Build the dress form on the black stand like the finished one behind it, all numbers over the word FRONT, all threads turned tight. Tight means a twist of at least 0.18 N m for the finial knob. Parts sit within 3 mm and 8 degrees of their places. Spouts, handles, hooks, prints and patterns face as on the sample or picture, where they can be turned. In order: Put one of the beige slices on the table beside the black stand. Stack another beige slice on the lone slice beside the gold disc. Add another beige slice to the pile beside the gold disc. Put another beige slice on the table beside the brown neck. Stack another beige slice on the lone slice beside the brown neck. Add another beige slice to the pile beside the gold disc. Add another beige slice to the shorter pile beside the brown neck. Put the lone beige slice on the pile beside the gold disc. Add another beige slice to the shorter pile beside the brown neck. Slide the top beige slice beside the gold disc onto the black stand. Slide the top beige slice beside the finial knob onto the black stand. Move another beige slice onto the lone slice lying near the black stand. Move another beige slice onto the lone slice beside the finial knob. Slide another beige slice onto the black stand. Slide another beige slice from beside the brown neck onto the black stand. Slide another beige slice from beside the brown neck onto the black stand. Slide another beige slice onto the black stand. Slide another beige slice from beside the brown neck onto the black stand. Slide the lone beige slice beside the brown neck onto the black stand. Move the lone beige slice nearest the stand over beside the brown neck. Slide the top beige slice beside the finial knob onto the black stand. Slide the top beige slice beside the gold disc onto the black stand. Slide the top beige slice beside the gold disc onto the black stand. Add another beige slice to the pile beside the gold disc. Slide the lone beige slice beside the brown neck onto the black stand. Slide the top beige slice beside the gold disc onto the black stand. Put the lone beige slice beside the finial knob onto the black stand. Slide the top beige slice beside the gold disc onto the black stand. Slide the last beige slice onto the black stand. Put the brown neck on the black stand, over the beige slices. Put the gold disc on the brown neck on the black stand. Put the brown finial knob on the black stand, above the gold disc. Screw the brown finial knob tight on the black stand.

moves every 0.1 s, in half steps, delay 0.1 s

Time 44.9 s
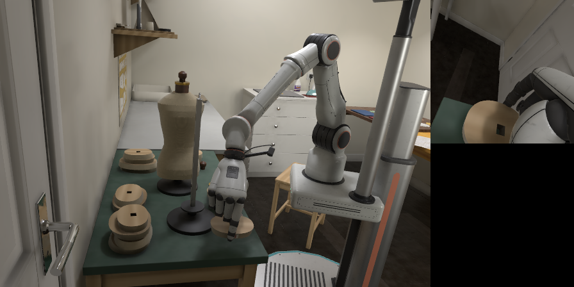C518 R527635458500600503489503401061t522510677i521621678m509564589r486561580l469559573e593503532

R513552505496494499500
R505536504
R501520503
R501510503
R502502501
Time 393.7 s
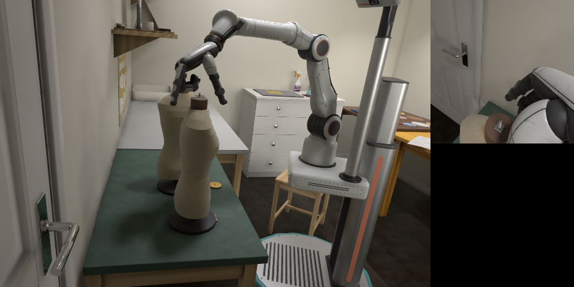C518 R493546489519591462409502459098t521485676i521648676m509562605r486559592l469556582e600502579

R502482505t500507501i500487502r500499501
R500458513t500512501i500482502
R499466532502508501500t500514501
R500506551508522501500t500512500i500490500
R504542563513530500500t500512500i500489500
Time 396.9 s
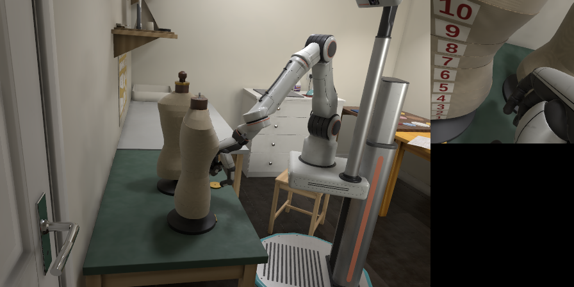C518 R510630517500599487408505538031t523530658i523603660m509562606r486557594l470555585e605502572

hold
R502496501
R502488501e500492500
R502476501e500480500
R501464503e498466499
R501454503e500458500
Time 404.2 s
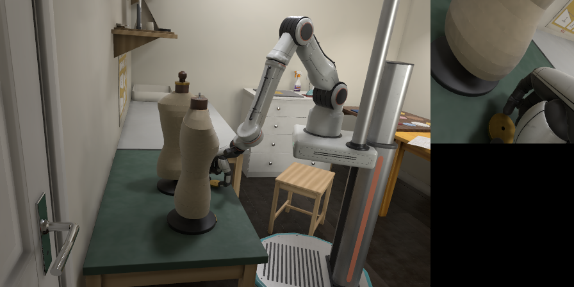C518 R513646557499600501426499567027t523533657i523600659m509563595r486559584l469558577e577488561

R512392468502494501500t501512496i502489496m500500498r499500498
R511392459502494501500
R505396453502494501500t500513496i501488495m500500498r499501498l501501499
R499396451502492501500
R495398451501492498500t501514496i502487495m500500498l500501499
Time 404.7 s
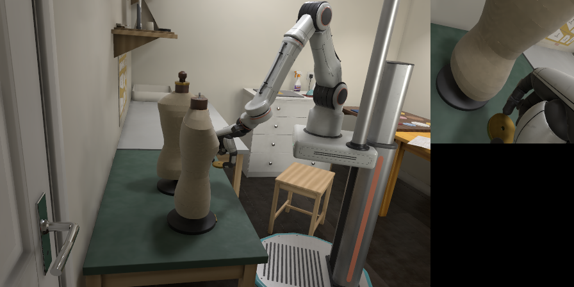C518 R515620548497600503423496564027t524533657i523600659m509563593r485560582l469558575e594474567

R492400452501492498500
R489400451501492498500t501515495i502485494m500501498r500501498l500500499
R489396449498492499500
R488398453498490499500t501516495l501500499
R485398454500490500500
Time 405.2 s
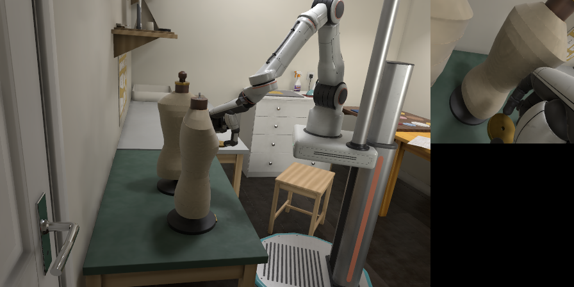C518 R513593534497600503419496558028t524533657i523600659m509564590r485561581l469559574e606467572

R483398455501492498500
R483398455499492497500
R480398456498490499500
R480400456498490499500
R476402450498490499500
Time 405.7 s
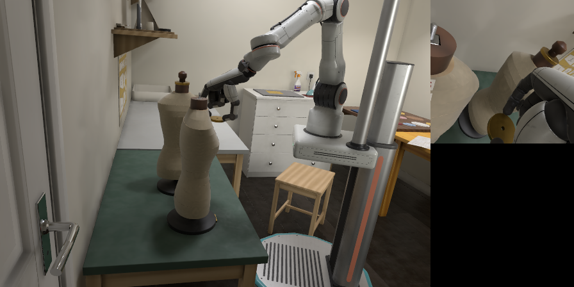C518 R508566522498600503414497551028t524533657i523600659m509564590r486561580l469559573e610465575

R473404447498490499500
R468412443500490500500
R465416440500490500500
R461420432498488499500
R461428434496488500500
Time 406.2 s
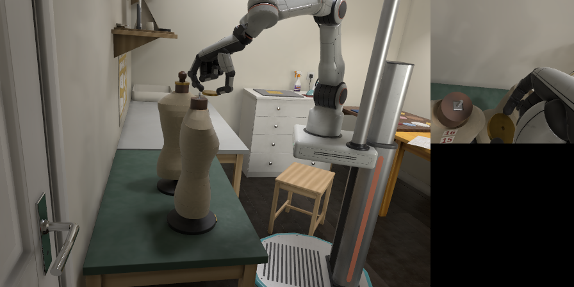C518 R500541506499600503410498543028t524533657i523600659m509564590r486561580l469559573e605468569

R464442442497490501500
R472462455497494501500
R483486470497496501500
R492504486
hold
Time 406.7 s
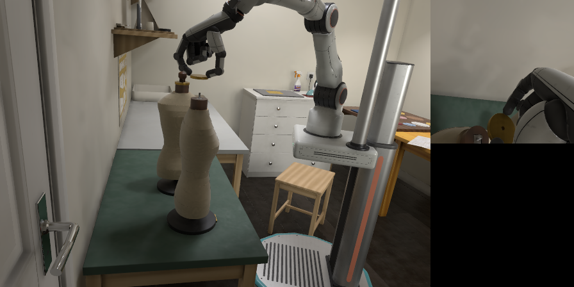C518 R492529492499600502407499536028t524533657i523600659m509564590r486561580l469559573e596476558

R502500501
hold
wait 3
R503496503
hold
R503496503
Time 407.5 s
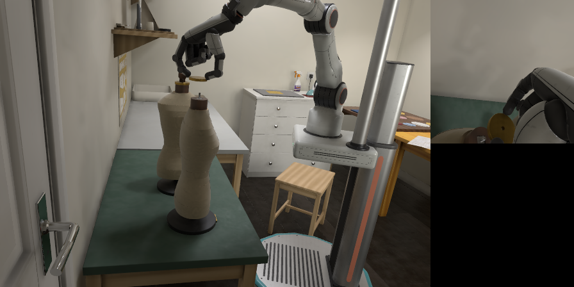C518 R491531491499600501406499535028t524533657i523600659m509564590r486561580l469559573e596476558

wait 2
R505506498
R507514492501500498500
R511522489
R511526487499500497500
R510522491
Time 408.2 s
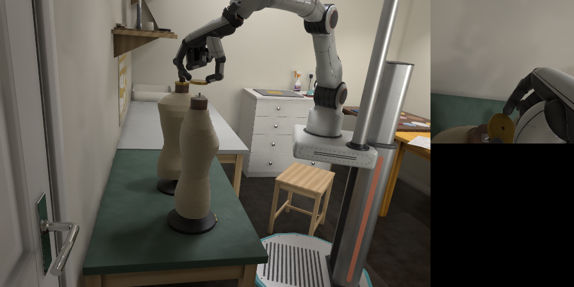C518 R492534489500600501406499535028t524533657i523600659m509564590r486561580l469559573e596477557

R506516496
R504508501
R502504501
hold
hold
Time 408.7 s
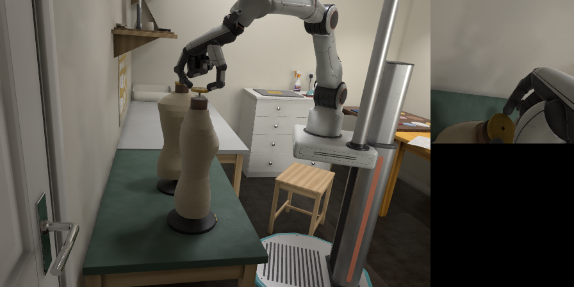C518 R493538488501600501406500535028t524533657i523600659m509564590r486561580l469559573e596477557

R503496503
hold
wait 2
R503500503
R503504503
R503506503
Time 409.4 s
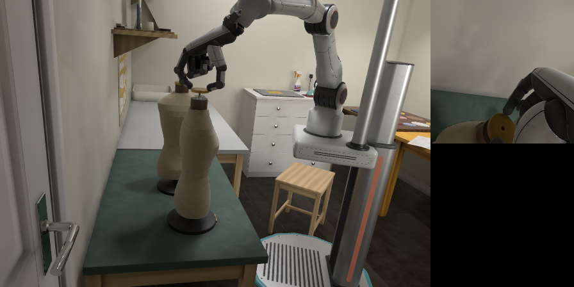C518 R493539488501600501406500535028t524533657i523600659m509564590r486561580l469559573e596477557

R502506501
R502508501t500516495i503484494m500500499r500501499l500501499
R503508503
R503508503
R503506503
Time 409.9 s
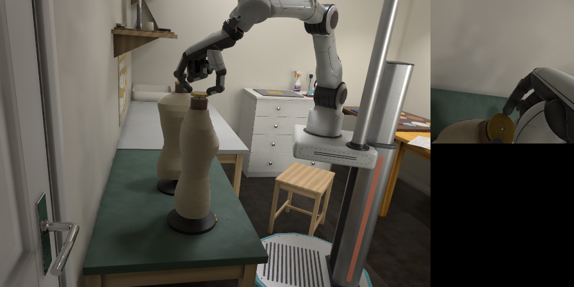C518 R493542488501600501406501535028t524533657i523600659m509564589r486562580l469560572e596477557

R502506501
R502504501
R503504503
R503504503
hold
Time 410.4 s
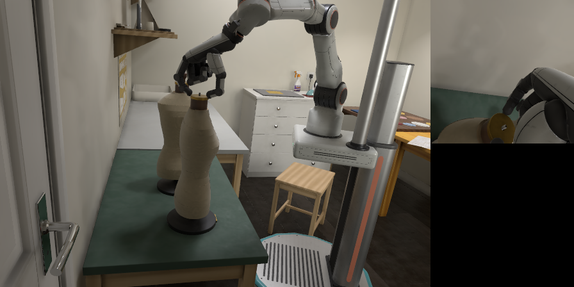C518 R493544488501600501406500535028t523533657i524600659m509564589r486562580l468560572e596477557

hold
R501498503
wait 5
Rt501514497i502486497
Rt501506507i500499510m500495514r500499500
Rt500486518i500525519m498508555r500498503l501499502
Rt498463519i508544517m499555583r500498506
Rt491455510i506540508m500578571r500498507l502496507
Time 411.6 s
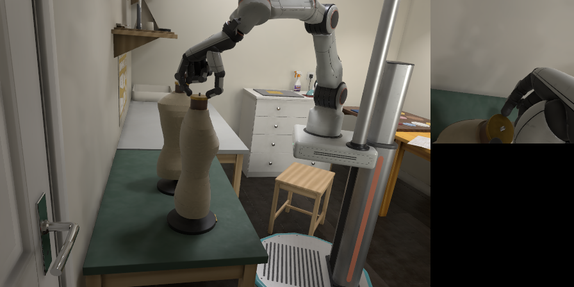C518 R493542488500600501406500535027t524533665i523604670m509558609r486561580l469560573e596477557

Rt500467500i508523499m502575532l501498506
R503514503t501485498i504507499m502558513r500496506l501498509
Rt503494499i504504499m501528499r500497505
Rt500497499m500507499r500498504l501499504
Rr500501502
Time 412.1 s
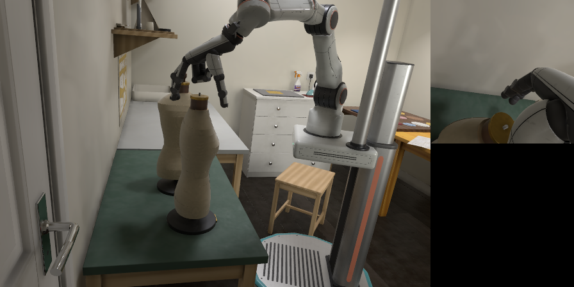C518 R493545488501600501406500535136t521486676i533648677m509649678r486556590l470556583e596477557

R504492501t500506501i500495501m500495500r500501502l500500501
R504476501t500512501i500489501m500490500r500501502
R505460508501498498500t500517501i500486500m500487500
R513462539499488497500t500514501i500489500m500487501
R525478571496478494500t500513500i500489500m500487500
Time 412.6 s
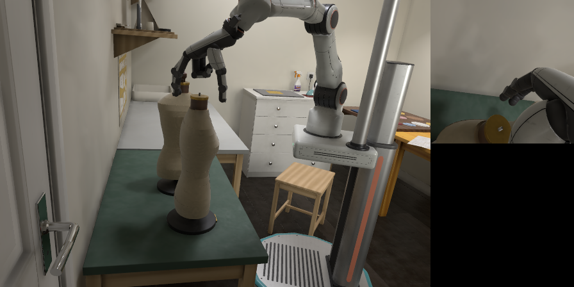C518 R493540488501600501406501535121t522497676i534637678m509641678r486557594l470556585e596477557

R533504594495472492500t500513500i500487500m500488500
R538528599496470492500t500513500i500488500m500488500
R538544598496470492500t500512500i500488500m500488500
R540546594496470492500t500510500i500488500m500488500
R544554589496470494500t500509500i500488500m500488500
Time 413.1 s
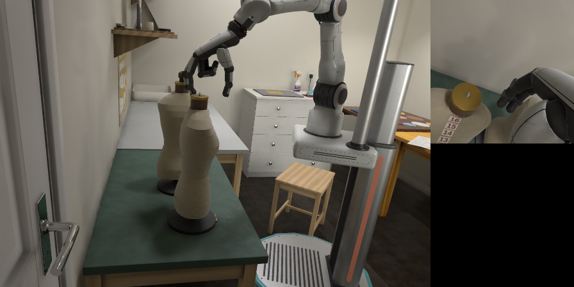C518 R502543510508600499401508510082t521517677i534619678m509621678r486557594l470556585e610464578

R546560583496470494500t500508500i500489500m500488500
R547566580498470495500t500501500i500495500m500495500
R545570573498472495500t500502500i500497500m500495500
R544574570498472495500t500502500m500497500
R540574570497474497500t500508499i500495499m500495499r500501499l500500498
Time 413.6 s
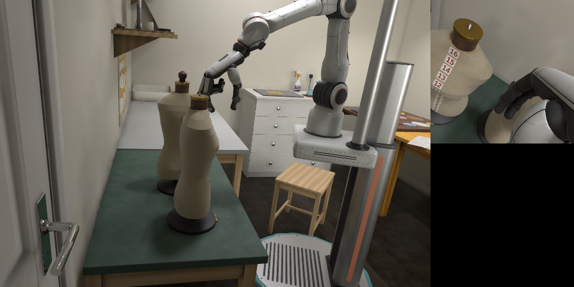C518 R514560532514599498403513481060t522525677i534605678m509607678r486557594l470556585e623460591

R537576573499474497500t500501500i500499500m500499500r500501500l501500500
R528576574501476498500t500506499i500497499m500497499r500500499l500500499
R514576578500478500500t500498500i500502500m500501500r500500501l500500501
R500572579500478500500t500499500
R489570581500480500500
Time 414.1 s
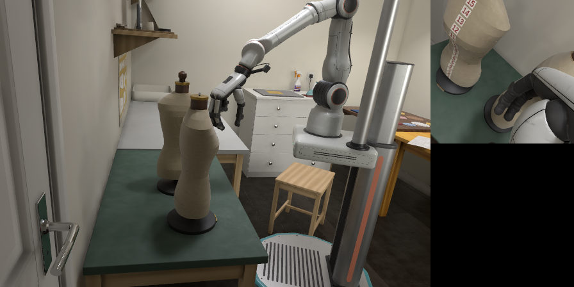C518 R522581551516599500410514458049t522531676i534602677m509603677r486557593l470556584e625460594

R478570581501482503500
R471570583500482504500m500500501
R466570579500482504500
R465570577500482506500
R463572576499482508500
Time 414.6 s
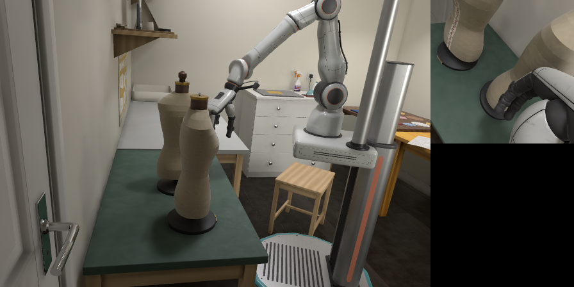C518 R517598571514599502418513444054t521529676i534604677m509604678r486557594l469556585e607463596

R461572575498484510500
R462574573498484510500
R465574570498484512500
R468574567498484512500
R476568553498488510500
